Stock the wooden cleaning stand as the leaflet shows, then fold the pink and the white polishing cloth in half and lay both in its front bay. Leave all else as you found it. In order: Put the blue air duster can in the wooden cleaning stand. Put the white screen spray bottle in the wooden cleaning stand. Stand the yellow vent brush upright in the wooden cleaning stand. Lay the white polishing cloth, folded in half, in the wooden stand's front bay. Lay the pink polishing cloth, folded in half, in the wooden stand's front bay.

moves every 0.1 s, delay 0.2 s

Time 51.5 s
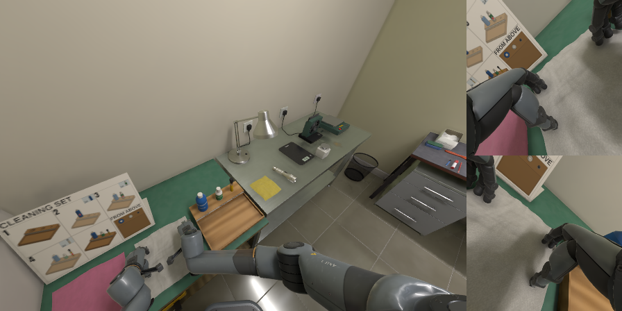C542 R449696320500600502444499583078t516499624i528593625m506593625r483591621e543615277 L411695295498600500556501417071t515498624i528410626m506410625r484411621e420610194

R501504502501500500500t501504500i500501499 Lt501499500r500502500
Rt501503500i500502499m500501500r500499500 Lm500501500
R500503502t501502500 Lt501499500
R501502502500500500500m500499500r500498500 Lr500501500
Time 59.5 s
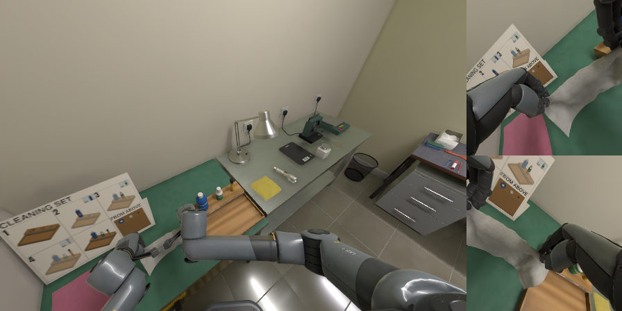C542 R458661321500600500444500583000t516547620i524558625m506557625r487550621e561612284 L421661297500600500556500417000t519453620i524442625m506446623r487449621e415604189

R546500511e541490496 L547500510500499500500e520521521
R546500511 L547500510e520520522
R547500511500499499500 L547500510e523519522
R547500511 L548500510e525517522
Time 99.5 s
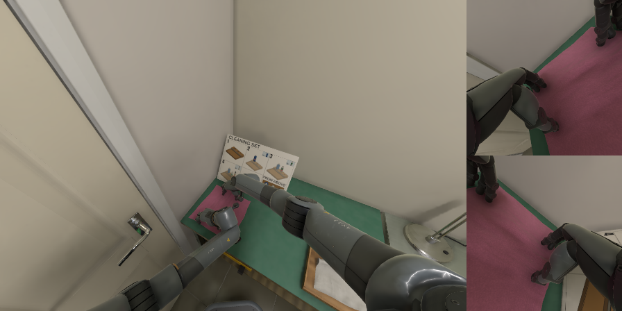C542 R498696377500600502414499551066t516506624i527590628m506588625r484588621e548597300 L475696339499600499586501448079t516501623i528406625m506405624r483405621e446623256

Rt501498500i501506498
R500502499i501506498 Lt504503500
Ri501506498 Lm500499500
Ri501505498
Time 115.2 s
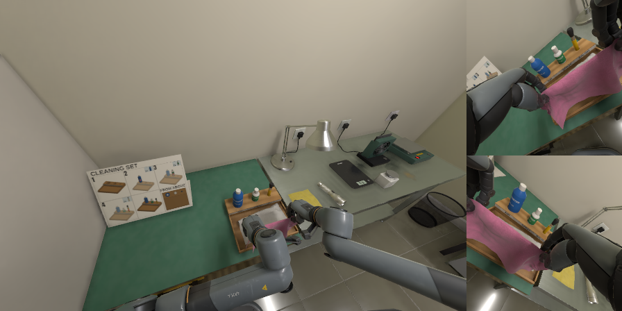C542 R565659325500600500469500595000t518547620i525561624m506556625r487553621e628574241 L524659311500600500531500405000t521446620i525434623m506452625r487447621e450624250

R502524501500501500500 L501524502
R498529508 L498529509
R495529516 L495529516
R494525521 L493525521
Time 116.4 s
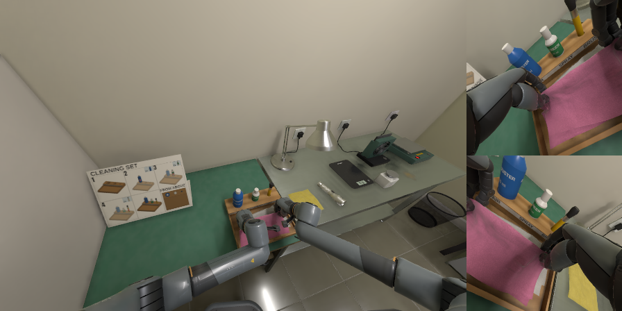C542 R560685345500600500470500596000t518547620i525561624m506556625r487553621e614598254 L518685331500600500529500404000t521446620i525434623m506452625r487447621e451622258

R498504508 L498504507
hold
hold
hold
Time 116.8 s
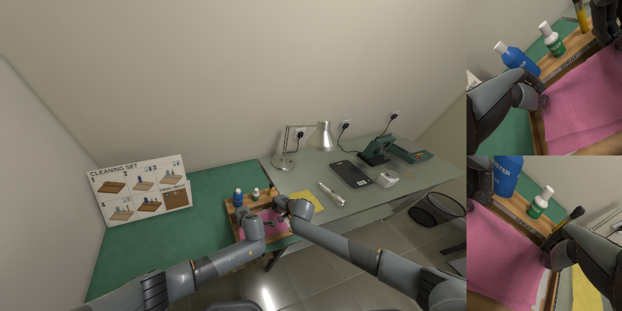C542 R559689350500600500470500596000t518547620i525561624m506556625r487553621e609601259 L517688336500600500529500404000t521446620i525434623m506452625r487447621e452620261

hold
hold
R500500500t504526485i498481492m500489494r500501500 Lt502475484i499516495m500511494r500499500
Rt501509495i499491496m500497497r499506500 Lt499494495i499510498m500499497r499494500
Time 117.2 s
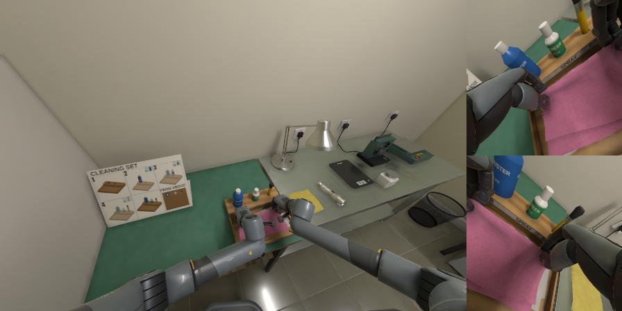C542 R559688350500600500470500596000t518547620i525561624m506556625r487553621e609601259 L517688336500600500529500404000t521446620i525434623m506452625r487447621e452620261

Rt499488502i500501500m500507499r499508499 Lt497518502i500503501m500488499r499492499
Rt499480503i500505501m500510500r499508499 Lt496526503i500500501m500483500r499492499
Rt499478504i501506501m500510501r499509500 Lt495529503i500500501m500482501r499491500
Rt499486502m500506501 Lt496522502m500486501
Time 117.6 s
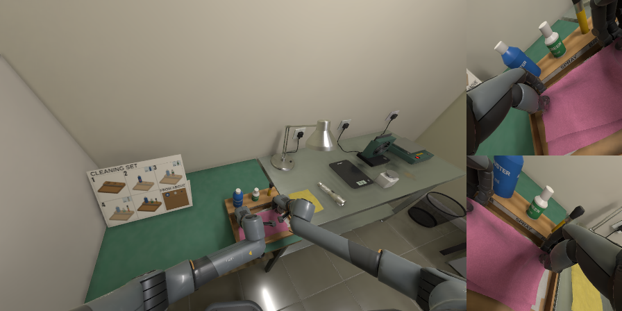C542 R559688350500600500470500596000t518544621i525560624m506559624r486559621e609601259 L517688336500600500529500404000t521451620i525435624m506448622r486441621e452620261

Rt500495501i500502500m500502500 L500500500t499507501m500496501
Rt500501500 Lt500499501m500500501
R500497500t500501500 L500497500t501496500
R500491499 L500491499
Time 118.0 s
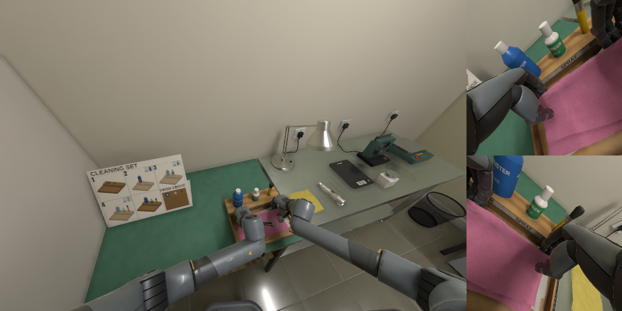C542 R559688350500600500470500596024t517526624i525566625m506567625r486566621e609602259 L517688336500600500529500404027t516476624i525434625m506432625r486434621e452620261

R500482498 L500483498
R500474496 L501474496
R506466494e519476498 L499466492e491501498
R514461491 L494461486e486502494
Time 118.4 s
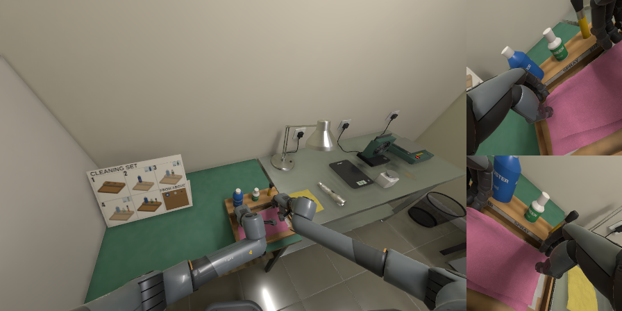C542 R559684349500600500470500596023t517527624i525566625m506567624r486566621e611599258 L517684336500600500529500404022t517473623i525434625m506433625r486434621e451621261

R522461490 L487462479e482504488
R531466488 L480466473e477505482
R537470488 L475470469e474505479
R539472489 L473473468e474503478
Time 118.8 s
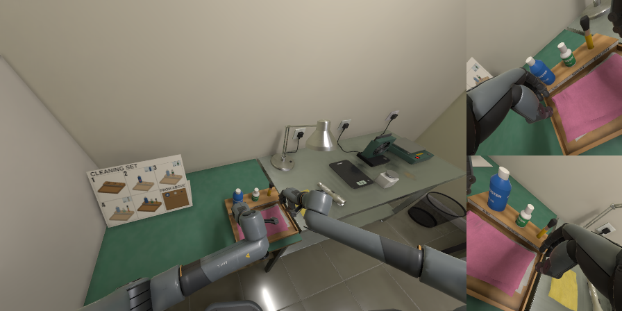C542 R564668346500600501471500596023t517527624i525566625m506567624r486566621e621587255 L514668330500600500529500404022t517473623i525434625m506433625r486434621e444622257

R538474490 L474475470e476501479
R535476491 L477477472e479500481
R528481493 L481481477
R520487495 L486486484
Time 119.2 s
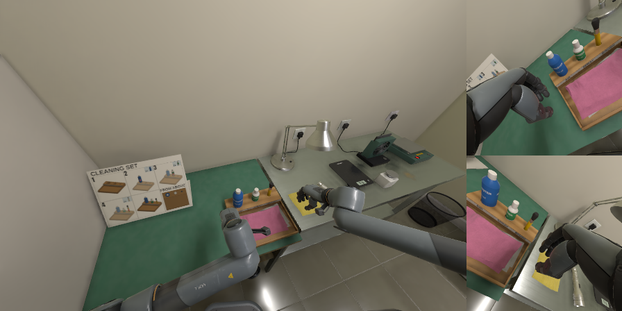C542 R583654341500600500470500596023t517527624i525566625m506567624r486566621e629566250 L502654315501600501529500404022t517473623i525434625m506433625r486434621e433623248

R511492497 L492492491
R504497499
hold
hold
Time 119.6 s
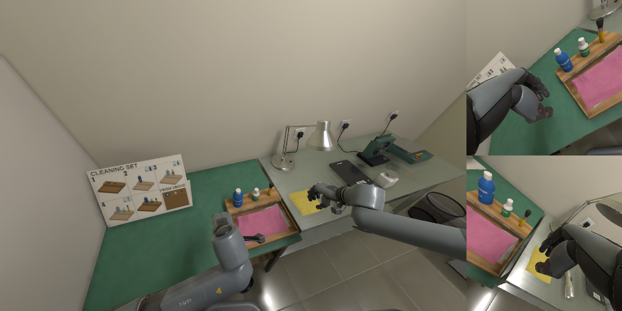C542 R591649339500600500470500596023t517527624i525566625m506567624r486566621e630553248 L497649309500600500529500404022t517473623i525434625m506433625r486434621e427623242

R500500500
hold
hold
hold
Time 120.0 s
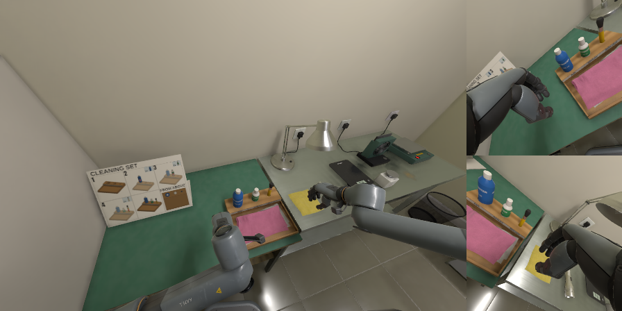C542 R591649339500600500470500596023t517527624i525566625m506567624r486566621e630552248 L497649309500600500529500404022t517473623i525434625m506433625r486434621e427623242

hold
hold
hold
hold
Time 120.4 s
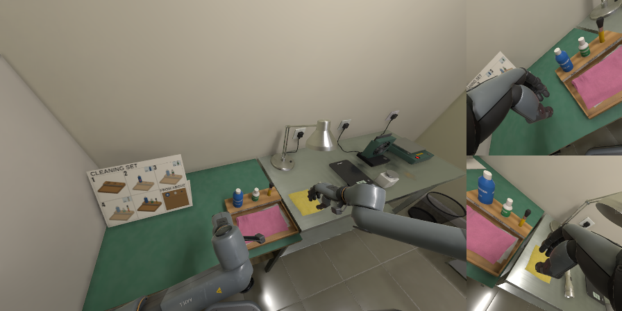C542 R591649339500600500470500596023t517527624i525566625m506567624r486566621e630552248 L497649309500600500529500404022t517473623i525434625m506433625r486434621e427623242

hold
hold
hold
hold
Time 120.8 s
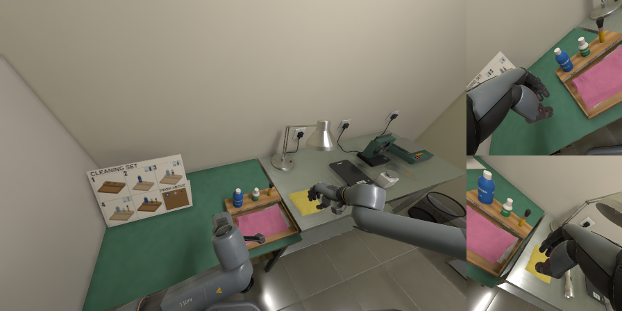C542 R591649339500600500470500596023t517527624i525566625m506567624r486566621e630552248 L497649309500600500529500404022t517473623i525434625m506433625r486434621e427623242

done
